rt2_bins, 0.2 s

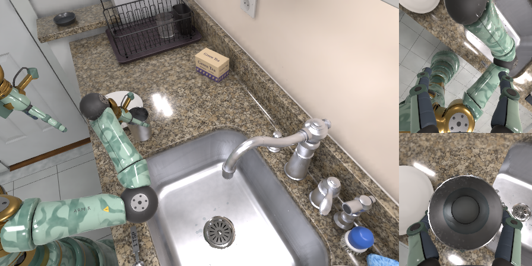R 439 -242 344, 55 -16 -82, -28 -96 0, 61, tips 0 -37 97, 0 35 97. L 240 -196 538, 19 -17 -97, -16 -98 14, 83, tips 0 50 96, 0 -49 97. Camera 42 -625 913, 56 26 -78, 35 -93 -6

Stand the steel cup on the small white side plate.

0 144 161 131 128 128 143 112 128 128 128 128 128 128 128 128 128 128 128 128 0 128 128 128 128 128 128
